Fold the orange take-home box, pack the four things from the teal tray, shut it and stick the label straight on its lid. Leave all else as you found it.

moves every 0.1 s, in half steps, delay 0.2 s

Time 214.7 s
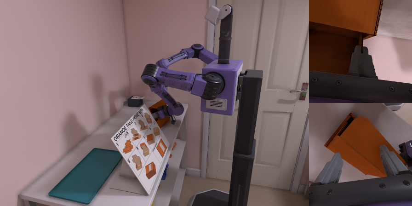C520 R508614598499600496544497410079e578543644 L486641567421542546450502413002e492554501

R474514473493458490500
R474514473494460492500
R474514473493460490500
R478516475494460492500e463532472
R483522477494468494500
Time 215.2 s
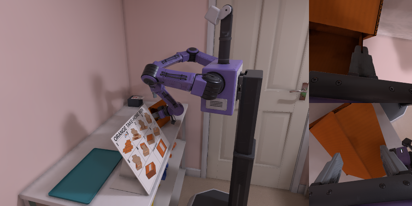C520 R502618592509599491571487430079e568548639 L486641567422542546450502413002e492554501

R491530482495478496500
R498540488498488496500
R502546492
R504534495
hold
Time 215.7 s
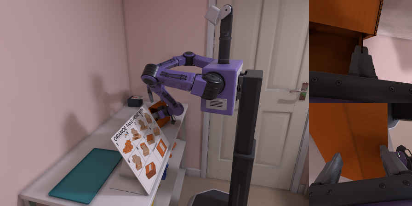C520 R499623587517598490584480449079e561555633 L486641567422542546450502413002e492554501

hold
R500504500
hold
L500504500496500493515
L501504502496500493512e496498488
L503498501495502496500e493504479
